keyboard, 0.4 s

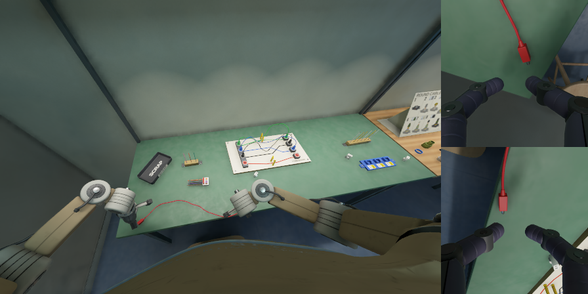R 105 706 218, 13 96 26, -47 -17 87, 23, tips 0 -20 146, 0 20 147. L -388 706 166, -28 96 2, 48 16 -86, 23, tips 0 20 146, 0 -20 147. Base. Camera 1570, 0 78 62, 100 0 0

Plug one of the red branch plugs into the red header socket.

R> a2 f29 s2 k5 q1 l9 L> a1 f29 k10 e1 j1
